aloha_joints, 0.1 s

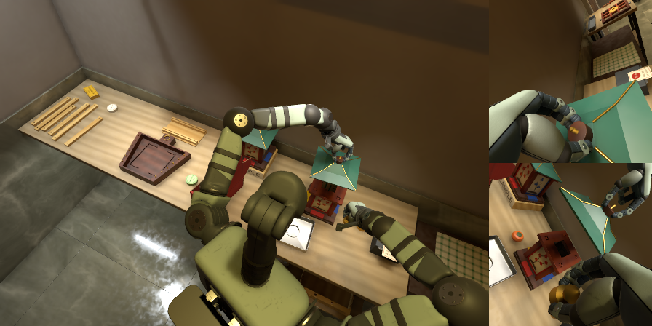R joints 146 23 41 122 23 -2 -33, 460 -50 313, 1 1 -100, 77 64 1, 19, tips 13 22 105, 20 54 105, 6 54 106, -8 36 47. L joints 130 27 52 78 35 -31 -51, 603 109 380, -10 -16 -98, -83 56 -1, 21, tips 13 -21 105, 19 -55 105, 6 -55 106, -8 -36 47. Torso joints 826. Base. Camera -127 -124 1204, 44 43 -79, 73 -68 3
[2.263, 0.476, 0.914, 1.362, 0.606, -0.546, -0.891, 0.26, 0.013, -0.021, 0.105, 0.019, -0.055, 0.105, 0.006, -0.055, 0.106, -0.008, -0.036, 0.047, 2.547, 0.406, 0.723, 2.128, 0.408, -0.033, -0.583, 0.24, 0.013, 0.022, 0.105, 0.020, 0.054, 0.105, 0.006, 0.054, 0.106, -0.008, 0.036, 0.047, 0.826, 0.000, 0.000, 0.000]

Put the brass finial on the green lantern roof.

[2.166, 0.473, 0.892, 1.339, 0.526, -0.505, -0.926, 0.08, 0.014, -0.036, 0.101, 0.018, -0.047, 0.102, 0.005, -0.048, 0.103, -0.008, -0.036, 0.047, 2.547, 0.406, 0.723, 2.127, 0.408, -0.034, -0.583, 0.06, 0.014, 0.036, 0.101, 0.019, 0.047, 0.103, 0.006, 0.048, 0.103, -0.008, 0.035, 0.047, 0.826, 0.000, 0.000, 0.000]
